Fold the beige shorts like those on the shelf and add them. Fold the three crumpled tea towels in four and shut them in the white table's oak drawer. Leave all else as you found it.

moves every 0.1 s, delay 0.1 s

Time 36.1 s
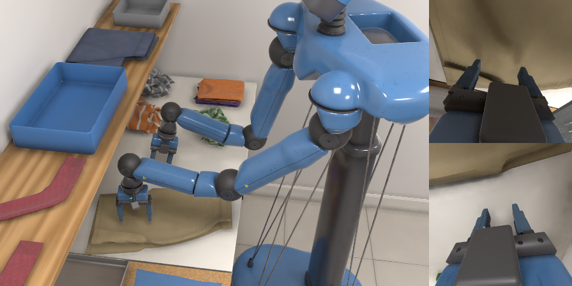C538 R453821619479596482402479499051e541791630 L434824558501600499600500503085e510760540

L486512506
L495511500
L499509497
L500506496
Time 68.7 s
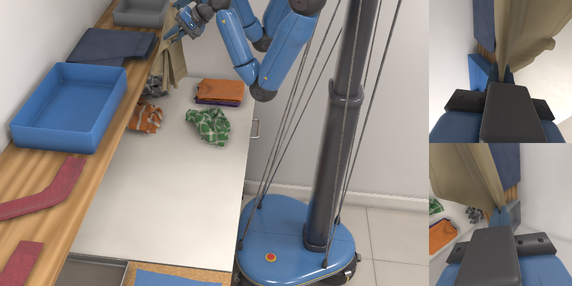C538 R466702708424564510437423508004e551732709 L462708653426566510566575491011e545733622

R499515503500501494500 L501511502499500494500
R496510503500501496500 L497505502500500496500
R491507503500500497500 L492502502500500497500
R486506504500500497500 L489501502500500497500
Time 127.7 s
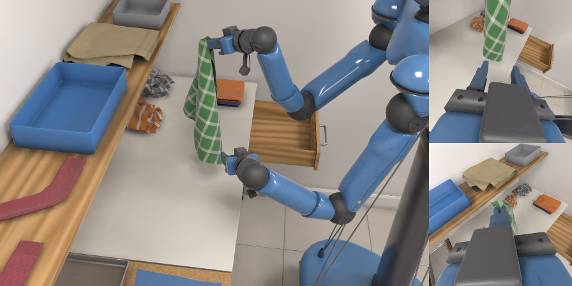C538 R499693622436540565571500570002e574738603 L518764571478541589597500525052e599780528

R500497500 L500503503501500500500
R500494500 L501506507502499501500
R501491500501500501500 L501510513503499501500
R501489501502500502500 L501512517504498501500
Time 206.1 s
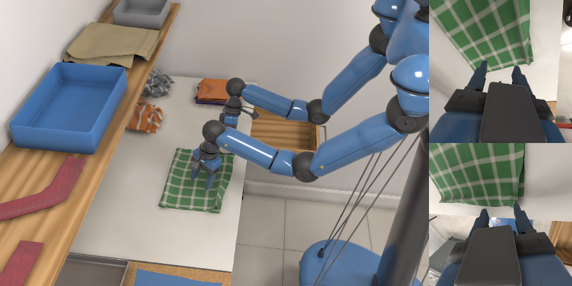C538 R517814643490595470511531594056e601774648 L492812589482598502573515433057e576764556

R497500488503500500500 L487498512500514504500
R497500489503501500505 L487499512499515505505
R498501489503501500500 L487499512499515505500
R498500489502500500503 L487499512499514505503
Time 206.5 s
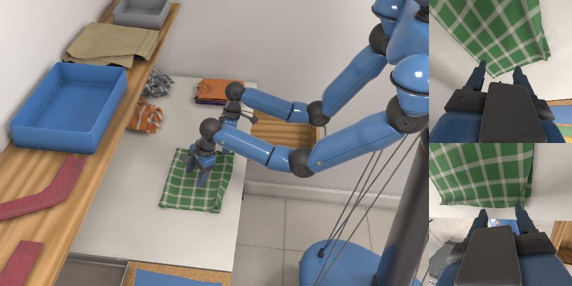C538 R516814638489596475512526596061e600775645 L486811595476597506554518418062e573761559

R498500488503500501500 L487498512499514505500
R497500488503500501500 L488498512500515505500
R497500488503500500500 L488498512500515505500
R497500489503500500505 L487498512499514505505
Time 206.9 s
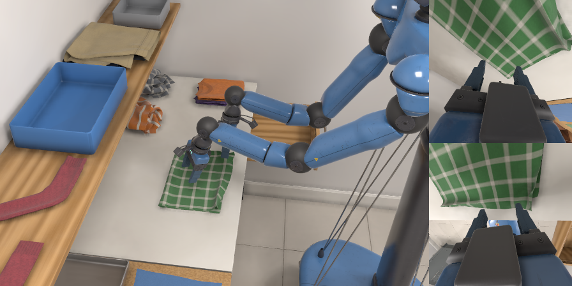C538 R515814633489597479511522597064e600774642 L481811600471595511533521408065e571758560

R498500489502500500500 L488498512499513504500
R498500491502500500500 L489498511500512504500
R498499492502500500500 L492499508500510503500
R499499494 L495499506500507502500
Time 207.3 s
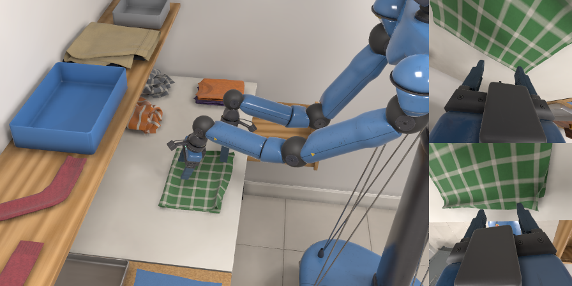C538 R514814629489598483511519598069e599774640 L476810605468593516514521403070e567753562

R500500498501500500500
hold
hold
hold
R500500499 L500500499
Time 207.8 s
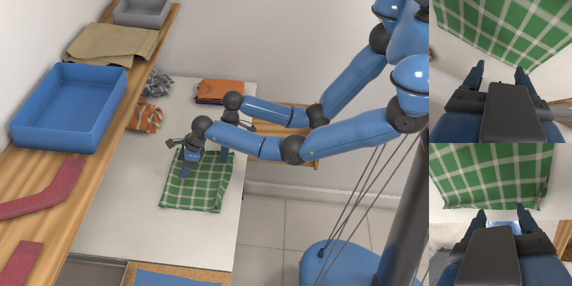C538 R513814628489598484512517598069e598774639 L475810606467593517509521403070e566752563

R500500498 L500500498 B500501498
R500499498 L500500497 B501502497
R500499497500499500500 L500499496500499500500 B501502495
R499500496 L500499495 B501503494
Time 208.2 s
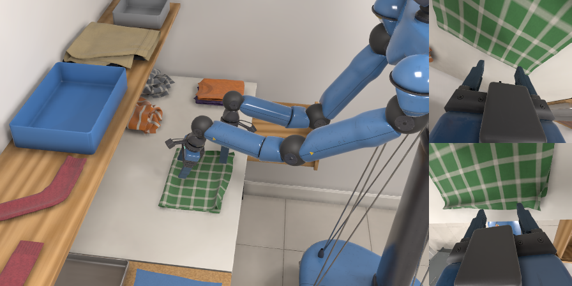C538 R513814628489598484512517598069e598774639 L474810606467593517509521403070e566752562

R500500496500498500500 L501500494500498500500 B501503493
R500499495 L501500492 B501504492
R499499494500498501500 L501500491500498500500 B501504491
R499500494500498500500 L500499491500498500500 B501505489
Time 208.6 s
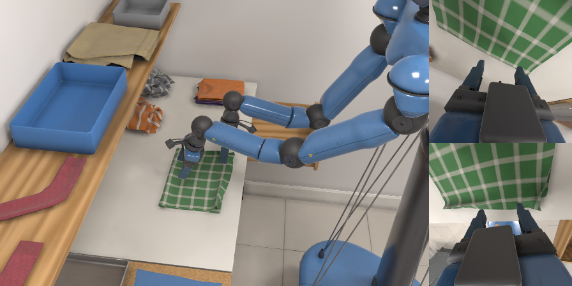C538 R513814627489598484511517598069e599773638 L474810606467593517509522403070e566755561

R499500493500498500500 L501500490499498500500 B502505488
R498499493500497500500 L501500490499497500500 B502506487
R498500492500497500500 L501500489500497500500 B502506486
R499500491500497500500 L500499487501497500500 B502507485
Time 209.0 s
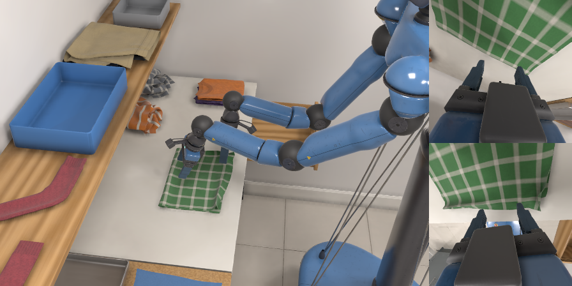C538 R513814628489598484512517598069e599773637 L474810606467593517509521403070e565757561

R499499491500497500500 L501500486500497500500 B502507484
R498499490500497500500 L502500485500497500500 B502508483
R498500490500496500500 L501499485500496500500 B502508482
R499500489500496500500 L501500485500496500500 B503509481
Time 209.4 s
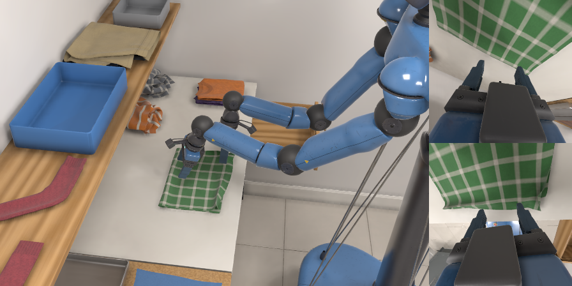C538 R513814628489598484512517598069e599772635 L475810606467593517509521403070e565759559

R499500489500496500500 L501500484500496500500 B503509480
R498500489500496500500 L501500482500496500500 B503509479
R498499488500496500500 L502500482500496500500 B503509479
R498499487500496501500 L502499482500496500500 B503510479
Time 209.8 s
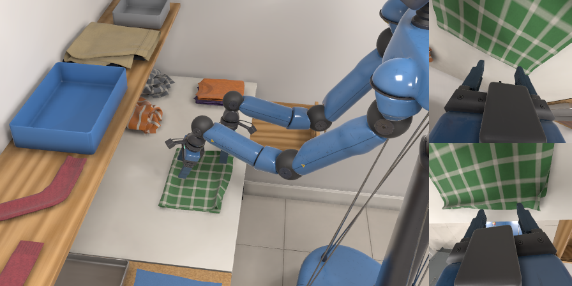C538 R514814628489598484512517598069e599771633 L475810607467593518509522403070e563764557

R498499487500495500500 L502500481499495500500 B503511478
R498500487500495500500 L501500481500495500500 B503511477
R498500487500495500500 L501500481500496500500 B503510476
R498500487500496500500 L501500480500496500500 B504510476
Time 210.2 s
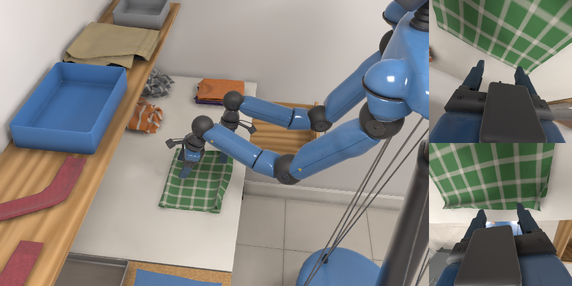C538 R514814628489598484511517598069e599770631 L475810606467593517509521403070e562766556

R498499487500496500500 L502500480500495500500 B504511476
R498500486500495500500 L502500480500495500500 B503511476
R498500486500495500500 L501500479500495500500 B503511476
R498499486500495500500 L502499480500495500500 B504511476
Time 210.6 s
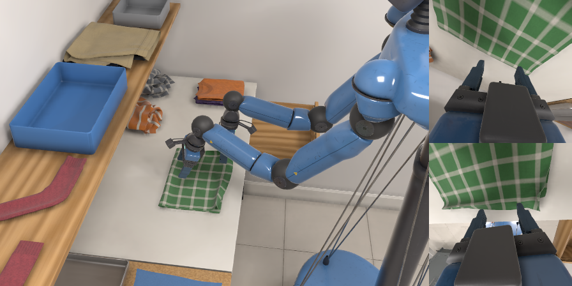C538 R514814628489598484512517598069e599770629 L475810607467593518509521403070e561769554

R498499486499495500500 L502499480499495500500 B504511475
R497500486499495500500 L501500480499495500500 B503511475
R497500487500495500500 L501501480500495500500 B503511476
R498499486500495500500 L502500480500495500500 B503511476
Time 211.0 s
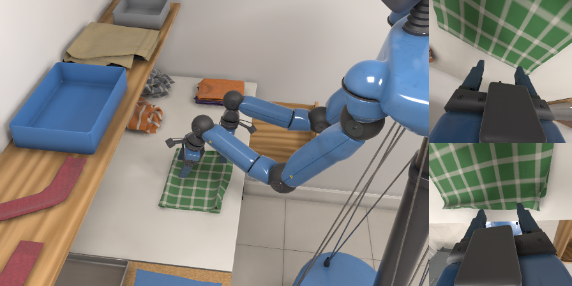C538 R514814628489598484511518598069e599768626 L475810607467593517509521403070e558773552

R498499486500496500500 L502499480500495500500 B504511476
R498500486500496500500 L502500480500496500500 B503511476
R498500487500495500500 L501500481500496500500 B503511477
R498500488500495500500 L501500481500495500500 B503510477
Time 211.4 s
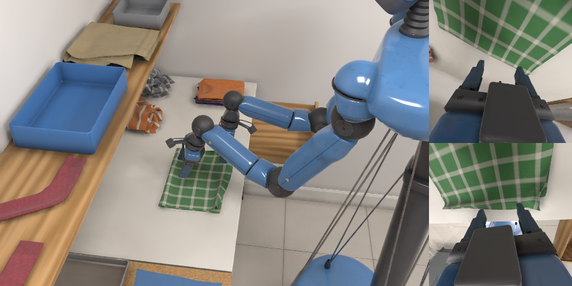C538 R514814628489598484512517598069e598768624 L475810607467593518508521403070e557775551

R498499487500496501500 L501499482500495500500 B504510478
R498499488500496501500 L502500482500496500500 B503510478
R498500488500496500500 L501500483500496500500 B503509479
R498500488500496500500 L501500483499496500500 B503509479
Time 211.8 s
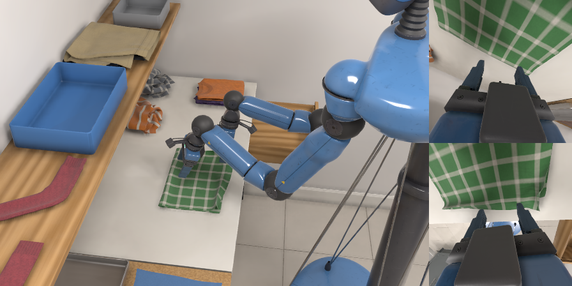C538 R514814628488598484512517598069e598767621 L475810607467593518509522403070e555778550

R498499489500496500500 L502500484499496500500 B503509480
R498500490500496500500 L501499485500496500500 B502509481
R499500490500496500500 L501500485500496500500 B502508483
R499500490500497500500 L501500486500497500500 B502508483
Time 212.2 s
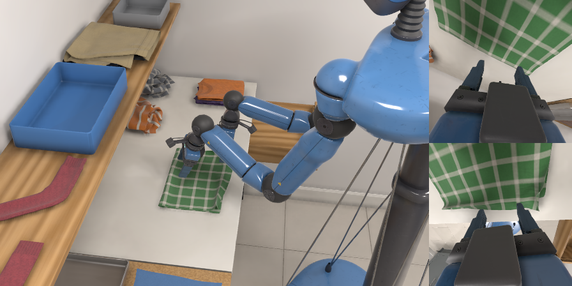C538 R514814629488598484512517598069e598767620 L475810607467593517509521403070e553779549

R499499491500497500500 L501500486500497500500 B503507484
R499499492500497500500 L501499487500497500500 B502507485
R499500492500497500500 L501500489500497500500 B502506486
R499500493500497500500 L501500490500498500500 B502506487
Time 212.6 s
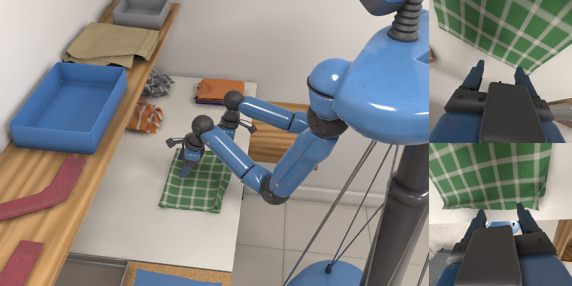C538 R514814629489598484512517598069e598767618 L475810607467593518509521403070e552781548

R499500493 L501500490500498500500 B502505488
R499500494500498500500 L500499491500498500500 B501505490
R499500495500498500500 L500499492500498500500 B501504491
R499499496 L501500494500498500500 B501504492
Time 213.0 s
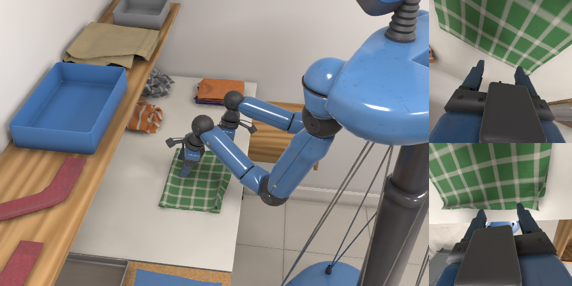C538 R514814629489598484512517598069e597767617 L475810607467593518508522403070e551781547

R500499496500499500500 L501500495 B501503493
R500500497 L501500496499499500500 B501502494
R500500497500499500500 L501500496 B501502496
L500499498500499500500 B500502497
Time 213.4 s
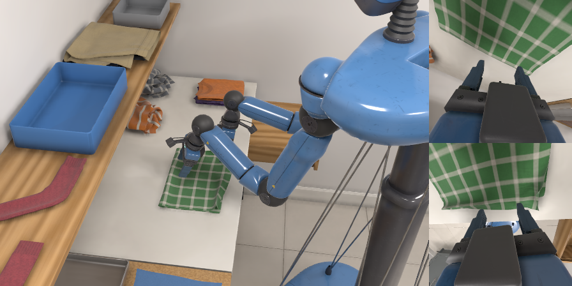C538 R514814629489598484513517598069e597767616 L475810608467593517508521403070e551782548

L500499498
hold
hold
R500500500
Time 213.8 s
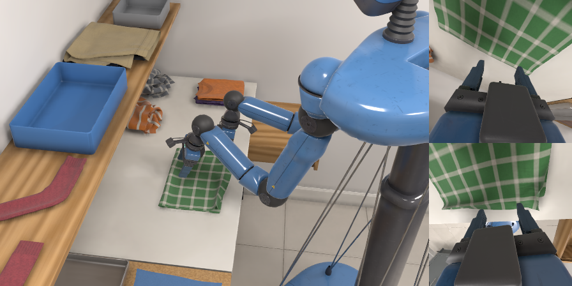C538 R514814629489598484513517598069e597767616 L475810607467593517509521403070e551782547

hold
hold
L500500500
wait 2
R499501495501500500500 L497503504499501498500
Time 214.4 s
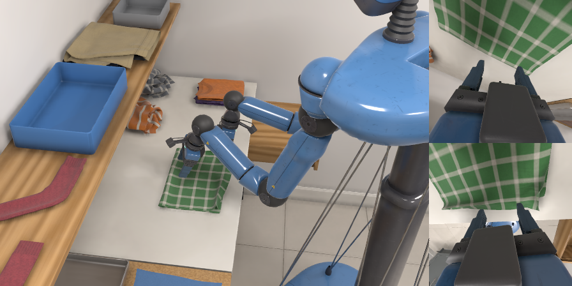C538 R514814629489598484513517598069e597767616 L475810607467593517509521403070e551782547

R497503490502500499500 L494506509497503496500
R494506484503500498500 L491510513496505494500
R492508480505500498500 L488513516495507492500
R493509479505500498500 L487515517493508490500
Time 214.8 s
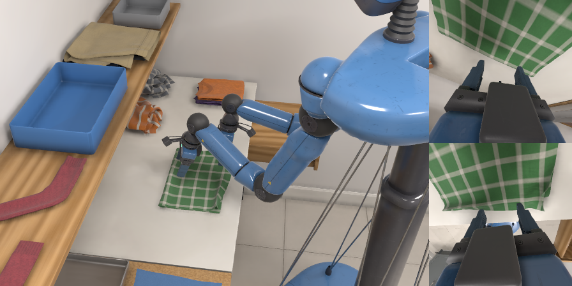C538 R512816625490599487513514598069e596766614 L473813611473595515505517402070e546779552

R493510480505500499503 L489515517493508489503
R495511484506500498500 L491515514493508489500
R496512488506500498500 L494515510493508490500
R498512493505499499500 L498515505494507492500
